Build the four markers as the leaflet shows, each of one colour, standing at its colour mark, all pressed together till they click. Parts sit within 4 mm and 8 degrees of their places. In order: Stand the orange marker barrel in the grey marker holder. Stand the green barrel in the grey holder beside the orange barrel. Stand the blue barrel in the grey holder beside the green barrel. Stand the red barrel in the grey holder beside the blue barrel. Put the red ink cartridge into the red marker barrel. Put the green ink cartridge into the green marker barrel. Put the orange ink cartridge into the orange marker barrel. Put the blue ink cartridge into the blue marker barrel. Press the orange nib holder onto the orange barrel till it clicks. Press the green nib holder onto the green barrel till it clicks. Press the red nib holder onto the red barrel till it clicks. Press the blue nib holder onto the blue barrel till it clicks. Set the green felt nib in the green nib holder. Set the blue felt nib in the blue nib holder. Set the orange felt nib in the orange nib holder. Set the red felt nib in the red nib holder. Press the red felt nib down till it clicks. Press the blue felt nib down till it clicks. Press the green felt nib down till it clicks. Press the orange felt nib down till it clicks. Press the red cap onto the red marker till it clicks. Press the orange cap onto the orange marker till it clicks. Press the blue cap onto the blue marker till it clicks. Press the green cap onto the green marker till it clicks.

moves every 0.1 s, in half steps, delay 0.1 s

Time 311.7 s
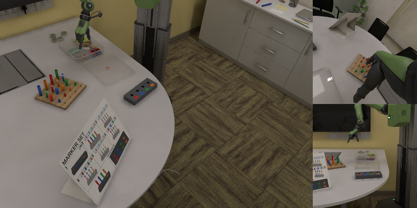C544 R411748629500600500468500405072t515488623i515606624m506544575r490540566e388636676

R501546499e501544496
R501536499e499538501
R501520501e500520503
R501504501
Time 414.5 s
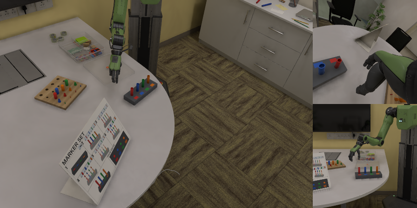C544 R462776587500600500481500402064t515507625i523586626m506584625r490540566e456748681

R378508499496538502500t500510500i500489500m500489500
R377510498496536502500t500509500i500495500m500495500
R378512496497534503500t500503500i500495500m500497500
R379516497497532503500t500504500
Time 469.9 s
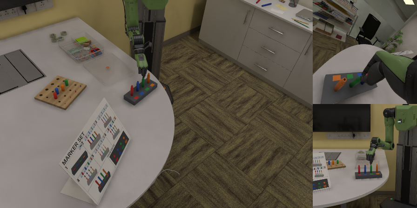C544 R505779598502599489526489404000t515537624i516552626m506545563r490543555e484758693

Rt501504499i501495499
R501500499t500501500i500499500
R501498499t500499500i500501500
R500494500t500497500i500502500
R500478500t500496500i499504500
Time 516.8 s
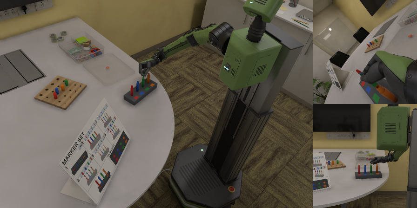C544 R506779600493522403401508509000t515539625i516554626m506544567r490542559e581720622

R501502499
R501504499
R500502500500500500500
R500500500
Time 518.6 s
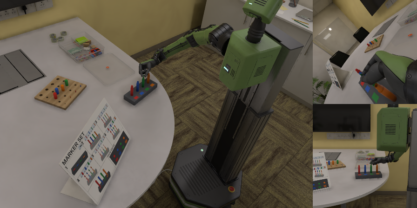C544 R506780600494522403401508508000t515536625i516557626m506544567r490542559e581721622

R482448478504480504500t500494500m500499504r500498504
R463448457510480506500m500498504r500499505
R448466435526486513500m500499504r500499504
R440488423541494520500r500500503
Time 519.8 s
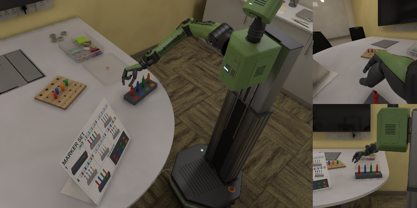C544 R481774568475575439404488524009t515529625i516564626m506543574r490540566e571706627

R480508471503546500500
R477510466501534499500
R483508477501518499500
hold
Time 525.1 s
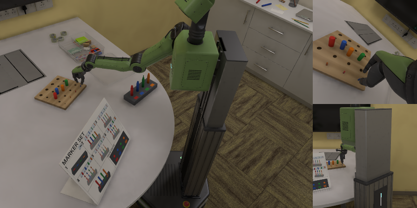C544 R404799595500600500411500546008t515531625i515563626m506543574r490540566e498737573

R501520499t500506499i501492499
R501512499t500503500
R500506500t501500500
Rt501504498i501497498m500500499r500500499
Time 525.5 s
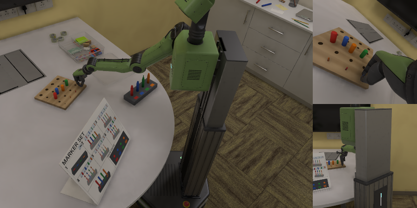C544 R405804595499600500411499545000t515537625i516554626m506543574r490540566e497737572

Rt501509497i501493497m500500497r500500497
Ri501494497
Rt501509497i501494498m500500497r500500497
Rt501507498i501495498m500500497r500500497
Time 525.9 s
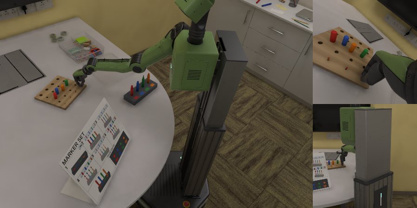C544 R405804595499600500411499545000t515537624i517553625m506543572r490540564e497737572

Rt501504499i501497499m500500497
R499498499t501503499m500500497r500501498
R499482499i500498499
R501462499500502500500
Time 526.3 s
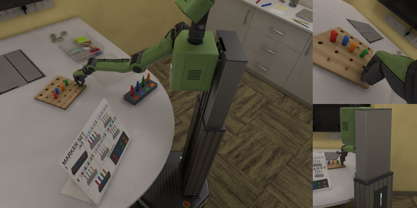C544 R405804595499600500411499545000t515537624i517553625m506544568r490541560e497737572

R508440497501506499500
R519426493499506499500
R544428480500506500500
R569438467500504500500t501505499i501495499
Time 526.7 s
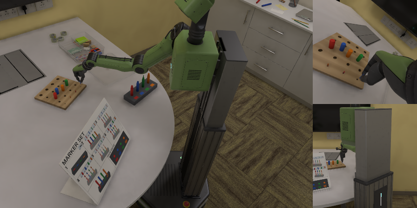C544 R406792594499600500412499548000t515538624i516554625m506544567r490541560e502740574

R585446461
R592450456t501506498i501494498m500501499r500501499
R591458455t501507498i501493498m500501498r500501498
R581466460i501493497m500501497r500501497
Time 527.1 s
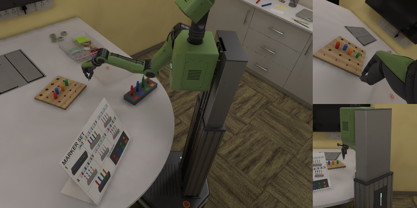C544 R424779587499600501413498549000t515538624i517553625m506544567r490542560e518749576

R566474468500498497500
R551480473t500508497i501492497m500500498
R532490483500498497500i501493498r500501499
Rt501507498i501494498
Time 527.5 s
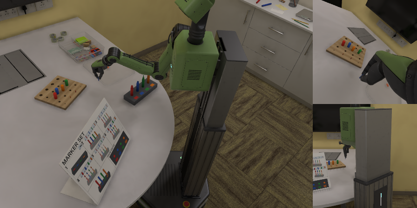C544 R439772580499600500413499548000t515538624i517553625m506545564r490543557e529752577

Rt501504499i500496499
Rt501503500i500497499m500500502r500499502
Rm500499503r500498503
Rm500499503
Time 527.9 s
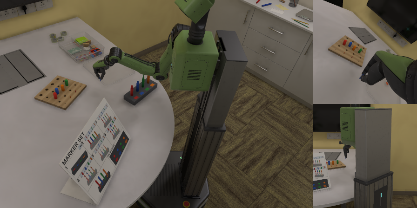C544 R440772579500600500412500548000t514538624i516553625m506545564r490543557e530753577

Rm500500502r500499502 B498500500
B490500498
B477500494
R506496500 B463500490
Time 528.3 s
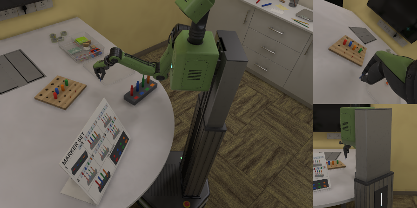C544 R441773579500600500412500548000t514538625i516553625m506544567r490541560e531753576

B452501486
B444501484
B441501485
B441501486
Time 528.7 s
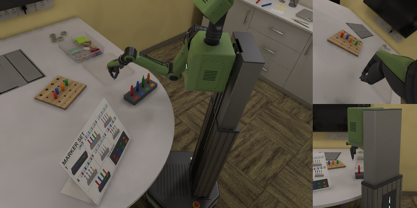C544 R465772583500600500414500551000t514538625i516553625m506544567r490541560e554753578

B446501487
B454501489
B465500492
B479500496
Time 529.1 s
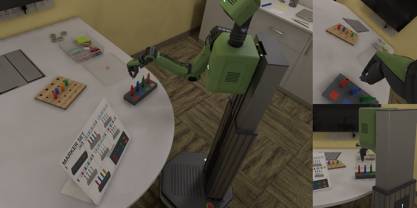C544 R492772587500600500416500555000t514538625i516553625m506544567r490541560e580753578

hold
hold
hold
hold
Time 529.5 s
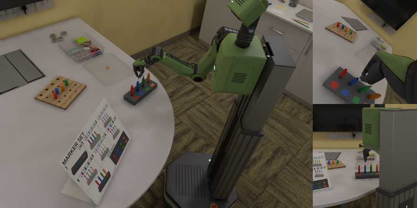C544 R497772588500600500417500555000t514538625i516553625m506544567r490541560e586753578

hold
hold
hold
hold
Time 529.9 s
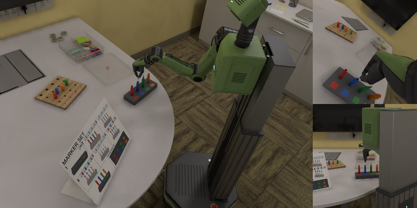C544 R497772588500600500417500555000t514538625i516553625m506544567r490541560e586753578

hold
Rt502504498m500500501
hold
hold
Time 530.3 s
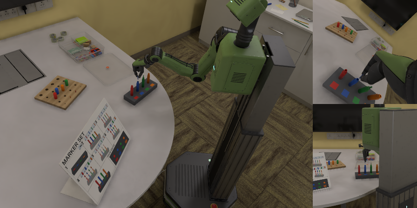C544 R497772588500600500417500555000t514538624i516553625m506544567r490541560e586753578

R501506501499504504500
R504512501498506509500
R504514501496506510500
R504512501496506510500
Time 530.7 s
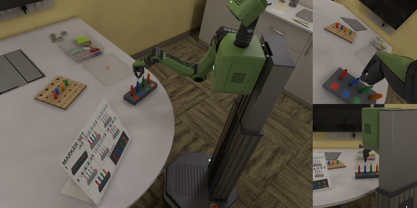C544 R497773588497600499418498557000t515538624i516553625m506544568r490541560e588753578

R501510501
hold
hold
hold
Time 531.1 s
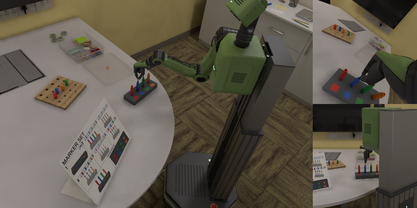C544 R498775588492600497420495559000t515538624i516553625m506544568r490541560e591753579

R500502500
R499502501
R499504501
R499504499
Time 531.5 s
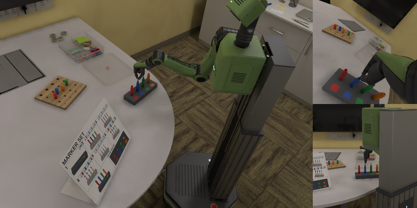C544 R497776589492600497420495559000t515538624i516553625m506544568r490541560e591753579

R500506500
R500508500500498500500t500503500
R500510500
R500508500
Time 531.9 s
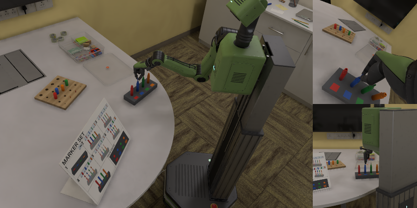C544 R497777589492600497419495559000t515538624i516553625m506544568r490541560e592753579

R500506500
R499506499t500504499i501496499
hold
R500500500
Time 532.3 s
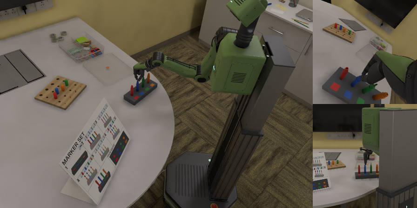C544 R497779589493600497419496558000t515538624i516553625m506544568r490541560e592754579

hold
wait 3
Rt500502499i500498499
R500498500t500501500i500499500
R500496500t500498500i500502500
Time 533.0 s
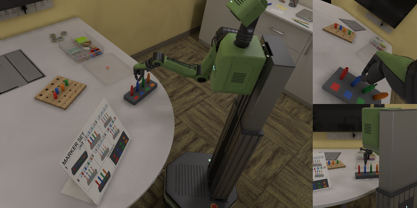C544 R497779589492600497419496558000t515538624i517553626m506544568r490541560e592754579

R499492499t500497500i500503500
R500478500500502500500t500496500i500504500
R497464500500504500500t500493500i499509500m500500502r500500502
R476462506t501492500i499510500m500499503r500499504
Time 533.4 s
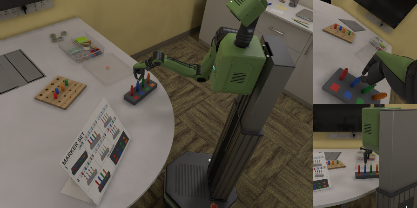C544 R497776589492600497419495559000t515535625i517556626m506544568r490541560e591753579

R451474510i499508500m500499504r500499504
R423512517501494496500t500497500i499504500m500499503r500499504
R405552523502488494500m500500502
R401572524504486493500m500500502
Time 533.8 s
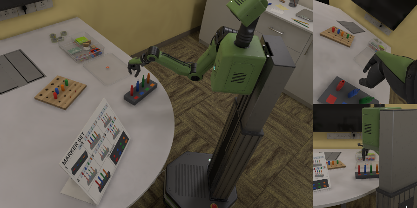C544 R487773591494600498419496559012t515528624i516566626m507543572r490540564e580751578

R405576523504484493500
R416570522504486496500
R427562519501488499500
R440552516503492500500
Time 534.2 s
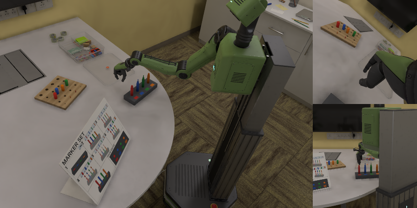C544 R467788596500600499413500549012t515527625i515566626m507543574r490540566e562744574

R454540513501494501500
R475524510
hold
hold
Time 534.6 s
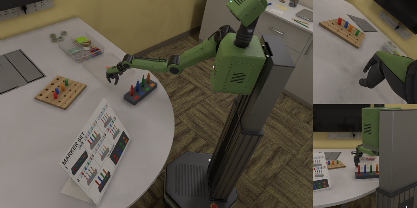C544 R457797598500600500411501545012t515527625i515566626m507543574r490540566e550736573

R501500501
hold
hold
B506500503
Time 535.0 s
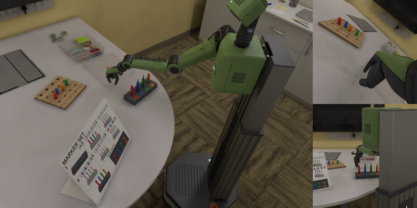C544 R457797598500600500411500545012t515527625i515566626m507543574r490540566e550736573

B518500509
B532500517
B544501524
R491506498 B553502529
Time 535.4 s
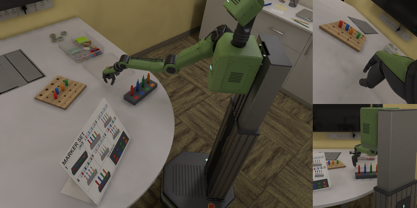C544 R448797595499600500410499543012t515527625i515566626m507543574r490540566e541736572

R496502496501498499500 B558502530
B558502529
R501498499500500500500 B556502528
B550501525
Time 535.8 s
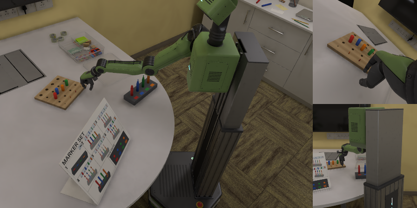C544 R415798580500600500406500534012t515527625i515566626m507543574r490540566e511736565

B539501519
R504498501 B526501514
B513500506
hold
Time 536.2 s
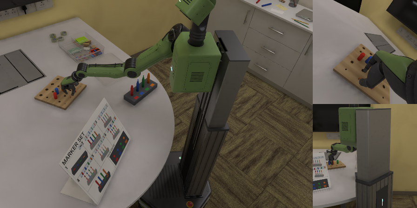C544 R393798567500600500404500528012t515527625i515566626m507543574r490540566e489736559

hold
R501498501
hold
hold
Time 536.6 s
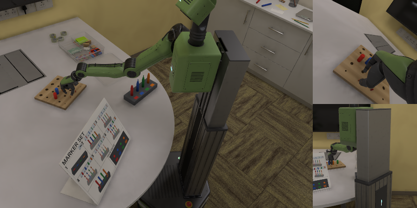C544 R393797568500600500404500528012t515527625i515566626m507543574r490540566e489736559

hold
hold
hold
hold
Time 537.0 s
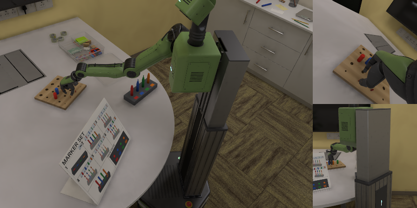C544 R393797568500600500404500528012t515527625i515566626m507543574r490540566e489736559

hold
R504508501t500506500i500494500
R506516502
R506520502t500506500i500494500
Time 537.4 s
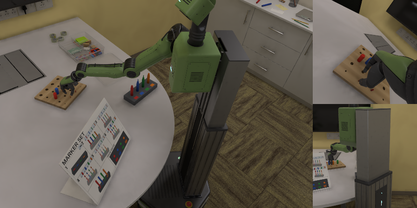C544 R393798568500600500404500528011t515529625i515565626m507543574r490540566e489736559

R501518501t500505500i501494500
R501520501t500505500i501494500
R500516500t500505500i501494500
R500512500t500505500i501494500
